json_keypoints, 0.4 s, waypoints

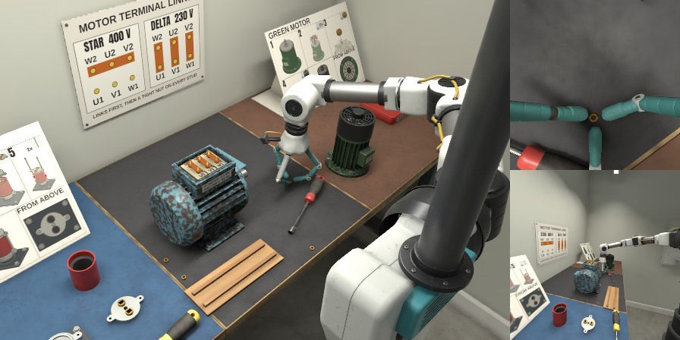R 554 -383 -15, 0 0 -100, 32 -95 0, 19, tips 0 -16 167, 14 8 167, -14 8 167. Base. Camera -134 443 947, 54 -54 -65, -67 -74 5
{"arm": {"points": [554.3, -383.1, 104.9, 548.0, -364.5, -15.1, 560.4, -401.6, -15.1], "thumb": [0.0, -16.1, 167.3], "index": [13.7, 8.0, 167.2], "middle": [-13.5, 8.2, 167.4]}, "base": [0.0, 0.0, 0.000]}

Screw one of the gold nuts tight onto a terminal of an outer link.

{"arm": {"points": [554.1, -383.1, 98.4, 548.2, -364.9, -21.5, 560.2, -401.2, -21.6], "thumb": [0.0, -15.0, 167.2], "index": [12.8, 7.6, 167.2], "middle": [-12.6, 7.3, 167.4]}}
